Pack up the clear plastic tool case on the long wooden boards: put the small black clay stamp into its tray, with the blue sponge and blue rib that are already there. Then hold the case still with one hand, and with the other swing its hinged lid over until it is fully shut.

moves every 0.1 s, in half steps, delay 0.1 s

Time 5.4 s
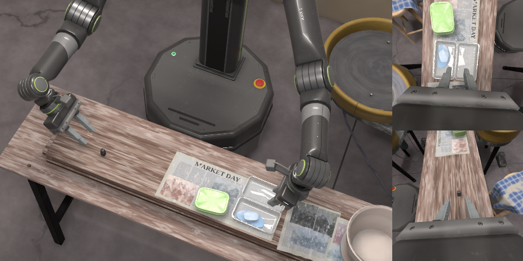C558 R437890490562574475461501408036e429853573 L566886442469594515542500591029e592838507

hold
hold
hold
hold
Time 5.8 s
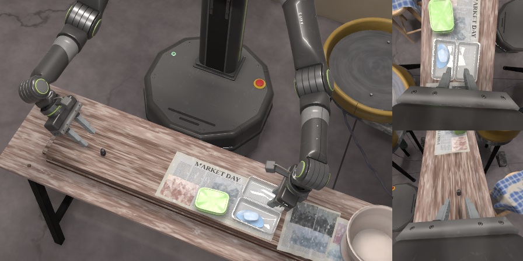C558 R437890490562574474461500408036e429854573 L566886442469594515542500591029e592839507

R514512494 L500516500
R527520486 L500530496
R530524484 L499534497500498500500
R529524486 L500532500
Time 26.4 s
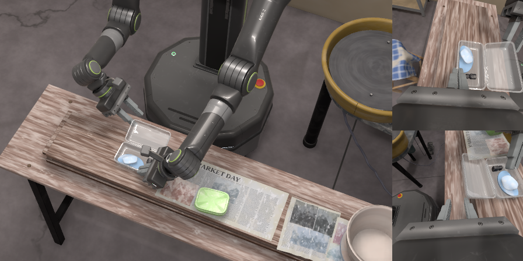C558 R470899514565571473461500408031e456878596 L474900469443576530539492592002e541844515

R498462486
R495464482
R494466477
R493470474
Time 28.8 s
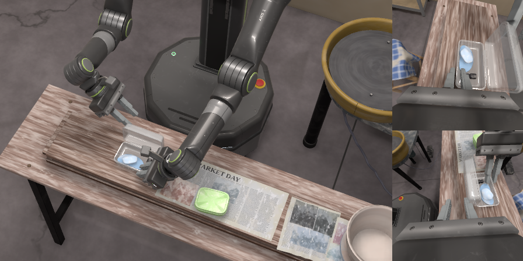C558 R467887504565571473461500408031e450873586 L474900469443576531538492592013e541844515

L513476500
L520472496
L523474494
L530480493
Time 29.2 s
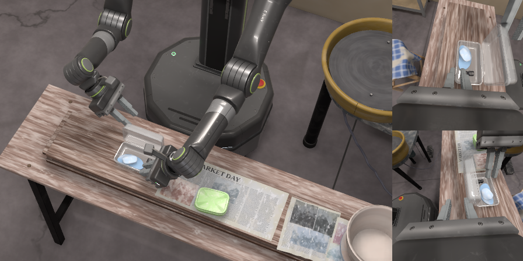C558 R467887504565571473461500408031e450873586 L477895468443576530538492592013e545846515

L540488491
L538494492
L530496493
L519498498
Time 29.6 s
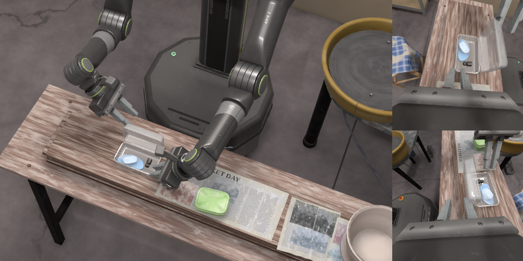C558 R467887504565571473461500408031e450873586 L485894465443576530538492592013e550847514

L508498502
hold
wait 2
L503504508497500501540
L505508513496500503540
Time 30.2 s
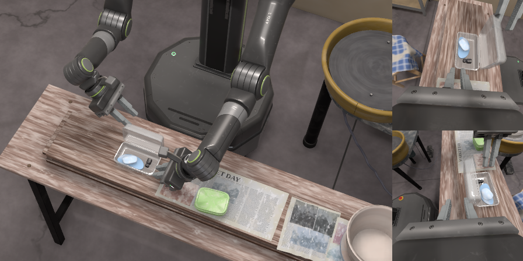C558 R467887504565571473461500408031e450872586 L486894465443576530538492592013e551849515

L506512514496500503540
L506510514496500500540
L506512514496500500540
L506512514496500503540
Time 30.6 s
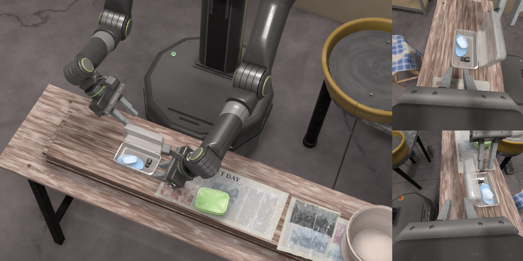C558 R467887504565571473461500408031e450872586 L487897468442577528538495592040e553854519

L506512514496500503531
L506512514496500503500
L505510513495500502500
L500510513
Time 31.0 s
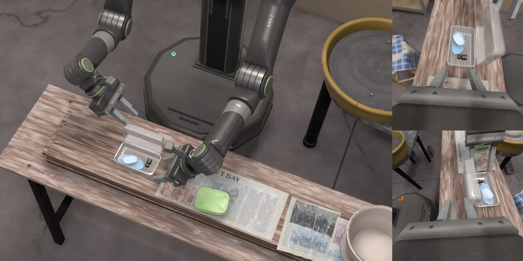C558 R467887504565571473461500408031e450872586 L488900470441576526538499592068e555858522

L493506514
L488502512
L484498510
L485498508
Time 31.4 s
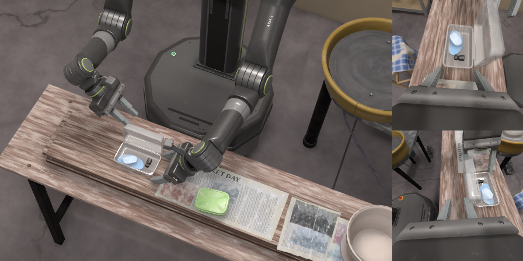C558 R467887504565571473461500408031e450872586 L486901473441577525538500592078e553859524

hold
L498498504
hold
hold
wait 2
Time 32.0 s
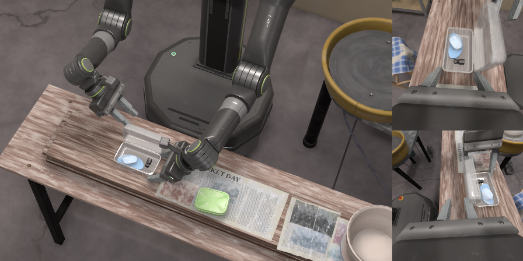C558 R467887504565571473461500408031e450872586 L485901473441577525538500592078e553859524

L499498502
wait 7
L501498503500500500485
hold
hold
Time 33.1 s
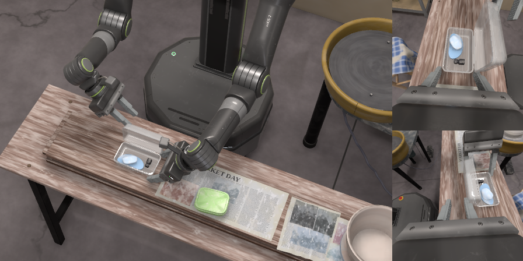C558 R467887504565571473461500408031e450872586 L485901473441577525539500592071e552859524

hold
L502498501499500502493
hold
R501496498
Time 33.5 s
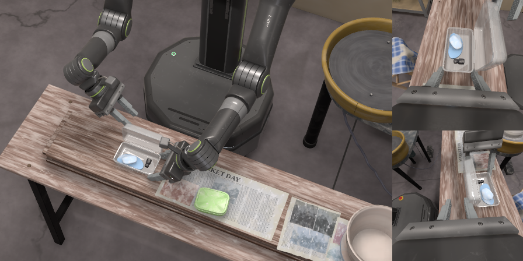C558 R467887504565571473461500408031e450872586 L485901473440576525538500592067e553859524

R504488487
R505480476
R503480470
R500486469
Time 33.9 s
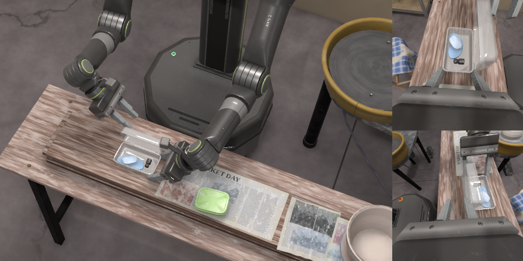C558 R468884500565571473461500408031e450870581 L485901473440576525538500592067e553859524

R496492467
R494496466
R491502469
R490508471
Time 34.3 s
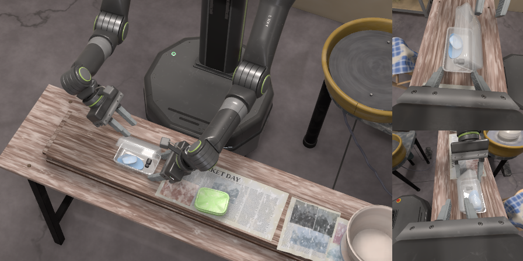C558 R467884492565571473461500408031e448865575 L485901473440576525538500592067e553859524

R490512475
R491514478
R493514483
R493514488
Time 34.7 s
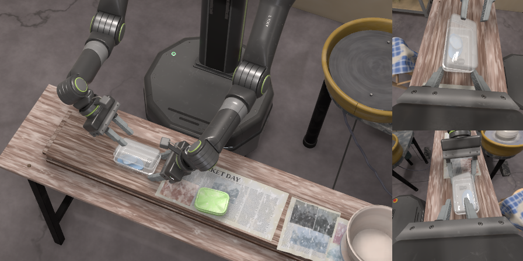C558 R465887487565571473461500408031e446862572 L485901473440576525538500592067e553859524

R495514491
R496512494
R497504496
hold
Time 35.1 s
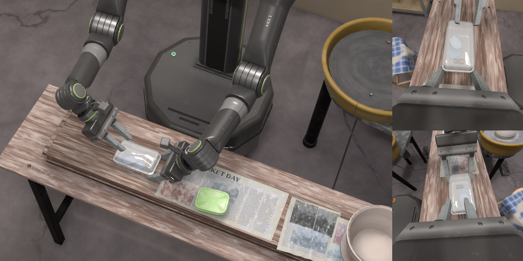C558 R464889485565570473461500408031e446860570 L485901473440576525538500592067e553859524

hold
hold
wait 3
L501498503500502500515
hold
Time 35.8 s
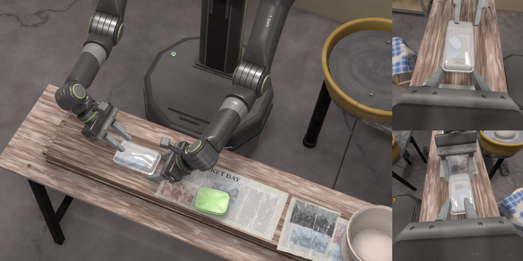C558 R464889485565570473461500408031e445860570 L485901473440576525538500592067e553859524

hold
L500498504
hold
R501500503
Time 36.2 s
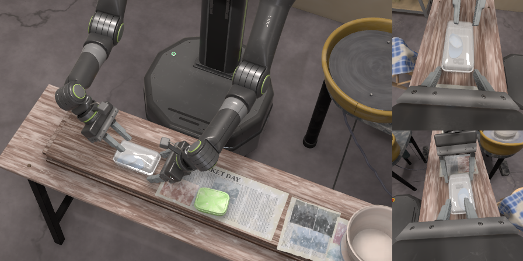C558 R464889485565571473461500408031e445860570 L485901473440576525539500592082e553859524

R498498504 L499498502
R490484506 L486492506
R481468511 L473488514497500496500
R471460514 L472490515494500486500
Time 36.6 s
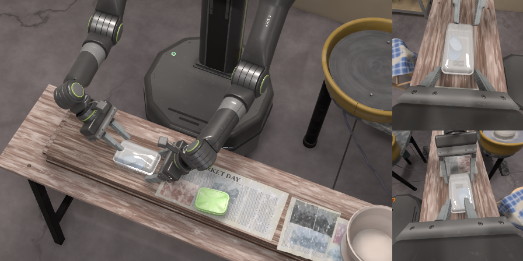C558 R461886485565571473461500408031e444860571 L482900474441577525539500592082e550859525

R462462519 L476498513490500475500
R447470525 L476500513489498472500
R437478529 L476500513487500471500
R434482530 L476500513487500471500
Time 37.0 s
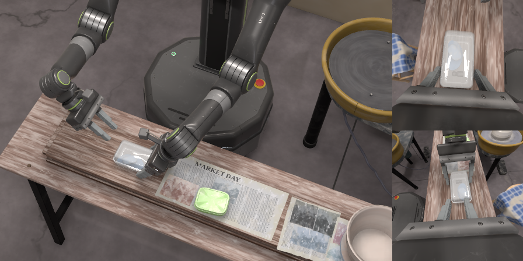C558 R450880490565571472461500408031e435859574 L476900477458589518539500592082e541857528

R437484529 L476500513489500472500
R451486523 L479498512489500477500
R468490515 L484498510491500482500
R487494509 L493498505495500488500
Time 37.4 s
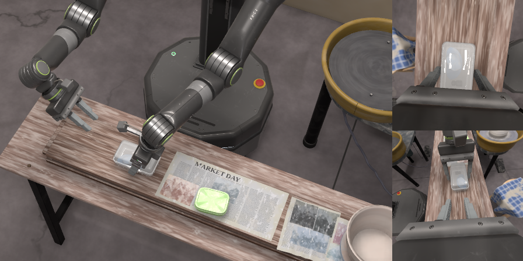C558 R439877495565570472461500408031e426857577 L471901479474596511539500592082e531853530

hold
hold
hold
hold
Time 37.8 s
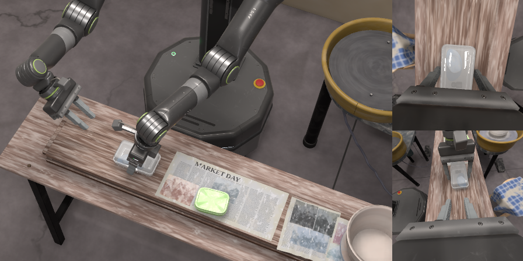C558 R438877495565571472461500408031e426857577 L471901479477597510539500592082e530853531

hold
R504498500
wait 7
L504498502500500500460
L503498504500500500460
L501498503500500500460
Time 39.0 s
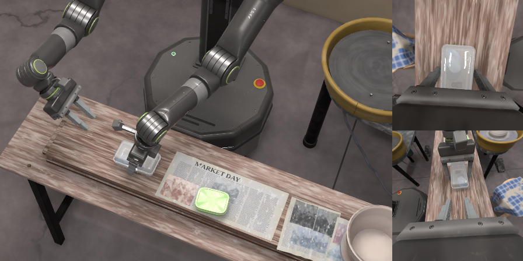C558 R438877495565571472461500408031e426857577 L471901479477597510539500592080e530853531

L502498501500500500460
L502498501499500502460
L504498502499500502490
L503498504500500500490
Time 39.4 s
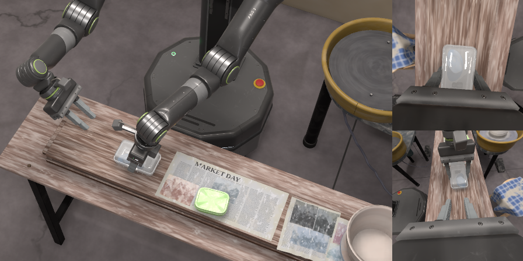C558 R438877495565571472461500408031e426857577 L471901479476597510539500592067e530853531

L502498501500500500490
L510492498
L524478492
L541466485
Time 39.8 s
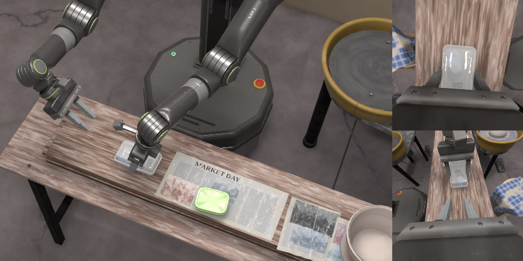C558 R438877495565571472461500408031e426857577 L473899478476597510539500592067e532854530

L554462476
L567464468
L579466461
L586470456500502500500
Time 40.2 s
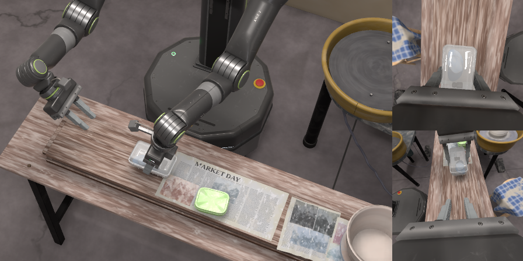C558 R438877495565571472461500408031e426857577 L487891471476597509539501592067e541855525

L590476453
L593484452
L595492453
L595496453500502500500
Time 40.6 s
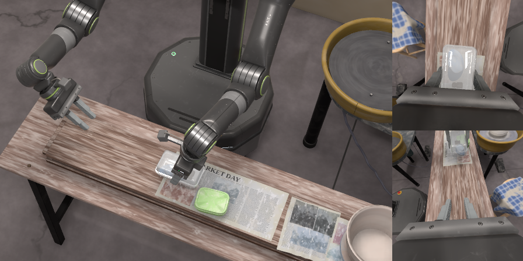C558 R438877495565571472461500408031e426857577 L507888460476597510539500592067e555853517

L595498453
L592496454
L592496454
L595498453
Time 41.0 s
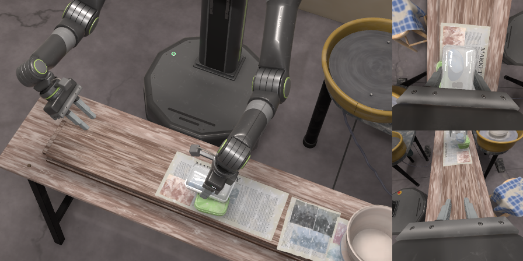C558 R438877495565571472461500408031e426857577 L527887450476597510540500592067e568848511

L594498455500502500500
L591498456
L586496456
L576506464
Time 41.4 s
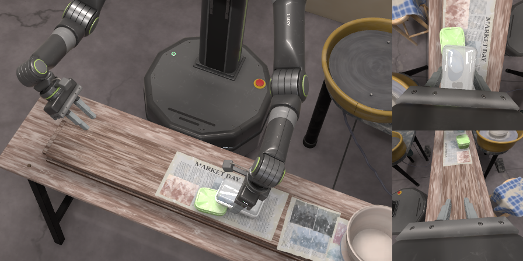C558 R439877495565571472461500408031e426857577 L548888439476596511541500591067e577839505

L553524475
L529538487499500497500
L512542499
L500538504
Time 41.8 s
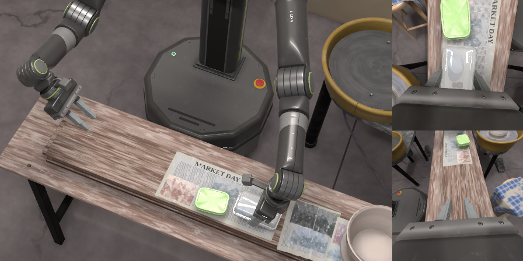C558 R439877495565571473461500408031e426857577 L555895435476597511541500591067e577833502

L500528504
L500516504
hold
hold
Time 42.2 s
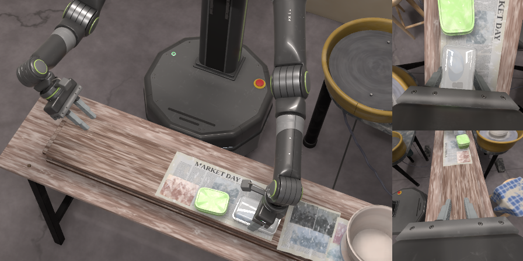C558 R439877495565571473461500408031e426857577 L555900434477597511541500591067e574831500

hold
hold
L498496508500500500523
hold
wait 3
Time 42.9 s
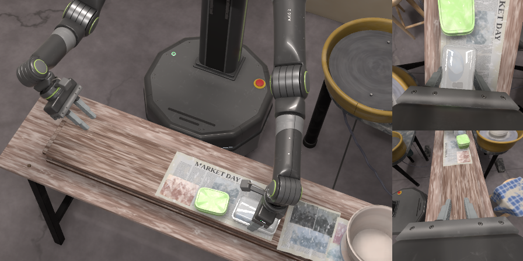C558 R439877495565571473461500408031e426857577 L555900434477597511541500591072e574831500

hold
L501494507
L501480507
L501462507
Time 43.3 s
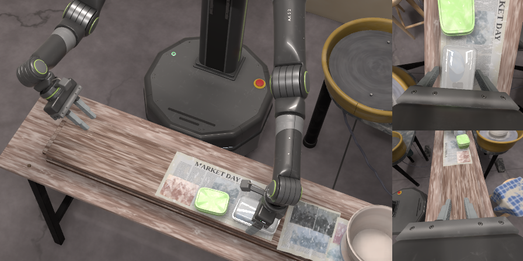C558 R439877495565571473461500408031e426857577 L555900434477597511541499591090e575832501

L500444509
L501432507
L502430505
L500434504
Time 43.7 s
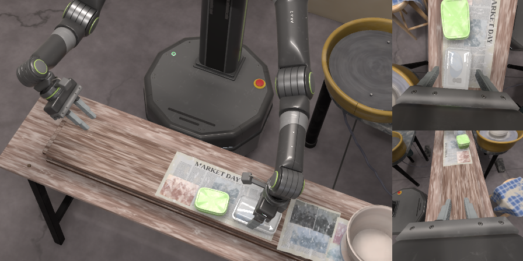C558 R439877495565571473461500408031e426857577 L556888435477597511541500591090e580834502

L498448504
L500464504
L500480504
hold
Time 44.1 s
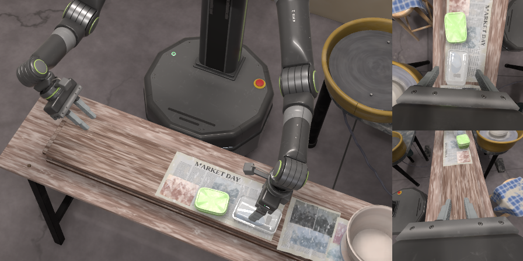C558 R439877495565571473461500408031e426857577 L555878435477597511541500591090e581833502

hold
hold
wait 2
L498496504
hold
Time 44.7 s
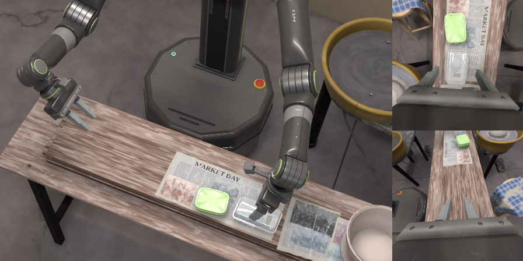C558 R439877495565571473461500408031e426857577 L555878435477597511541500591090e581832501

hold
L500498504
hold
hold
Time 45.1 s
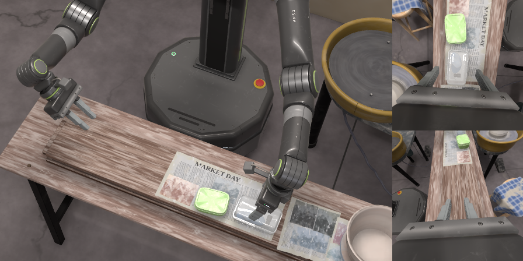C558 R439877495565571473461500408031e426857577 L555878435477597511541500591090e581832501

hold
hold
hold
hold
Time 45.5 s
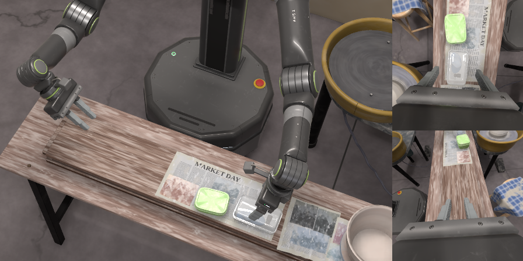C558 R439877495565571473461500408031e426857577 L555878435477597511541500591090e581832501

done
